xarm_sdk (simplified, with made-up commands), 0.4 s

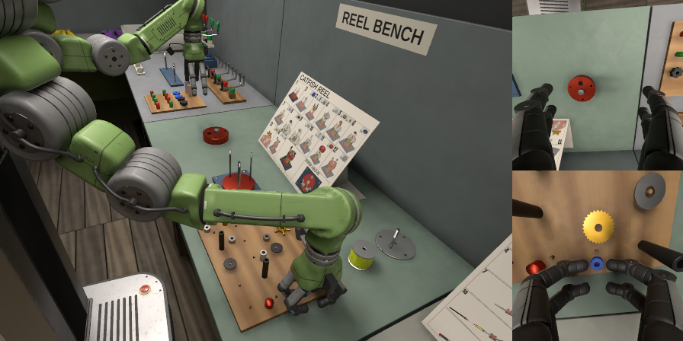R 525 -418 9, 0 0 -100, 100 0 0, 22, tips 18 -19 131, 18 19 131, -18 19 131, -18 -19 131. L 444 372 200, 0 0 -100, -1 100 0, 126, tips 18 74 147, 18 -74 147, -18 -74 147, -18 74 147. Base. Camera 273 -710 588, 30 76 -57, 94 -33 6
right.set_servo_cartesian([524.6, -417.7, 9.4, -179.9, 0.1, 89.8])
right.set_gripper_position(148)
right.move_thumb(18.4, -19.0, 131.0)
right.move_index(18.4, 19.0, 130.8)
right.move_middle(-18.4, 19.0, 130.8)
right.move_ring(-18.4, -19.0, 130.5)
left.set_servo_cartesian([444.0, 371.9, 199.5, -179.9, 0.2, -179.3])
left.set_gripper_position(850)
left.move_thumb(18.4, 74.0, 146.6)
left.move_index(18.4, -74.1, 146.5)
left.move_middle(-18.4, -74.1, 146.5)
left.move_ring(-18.4, 74.1, 146.5)
base.move(0.0, 0.0, 0.0)

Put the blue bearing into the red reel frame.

right.set_servo_cartesian([524.8, -417.8, 9.6, -179.8, 0.1, 89.2])
right.set_gripper_position(73)
right.move_thumb(18.4, -13.0, 131.0)
right.move_index(18.4, 14.0, 130.8)
right.move_middle(-18.4, 14.0, 130.8)
right.move_ring(-18.4, -14.0, 130.5)
left.set_servo_cartesian([444.3, 372.0, 199.3, -179.9, 0.2, -179.3])
base.move(0.1, 0.0, 0.0)
